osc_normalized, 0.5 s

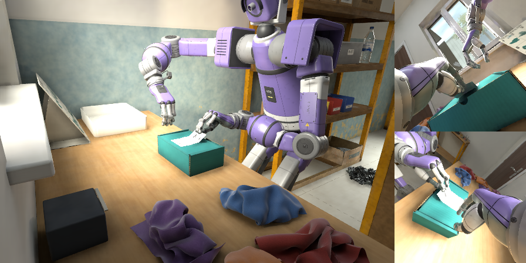R 469 -112 875, 0 1 -100, -2 100 1, 22, tips 15 28 124, 21 65 125, 4 66 125, -12 66 122. L 375 -24 843, 85 7 -53, -53 0 -85, 0, tips 13 -43 124, 22 -52 124, 4 -52 125, -10 -43 56. Base. Camera 870 729 1155, -51 -80 -33, -85 53 2

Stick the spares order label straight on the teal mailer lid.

[-0.009, 0.387, -0.066, 0.000, 0.000, 0.000, 0.54, 0.000, 0.000, 0.000, 0.000, 0.000, 0.000, 0.000, 0.000, 0.000, 0.000, 0.000, 0.000, 0.000, 0.000, 0.000, 0.000, 0.000, 0.000, 1.00, 0.000, 0.000, 0.000, 0.000, 0.000, 0.000, 0.000, 0.000, 0.000, 0.000, 0.000, 0.000, 0.000, 0.000, 0.000]
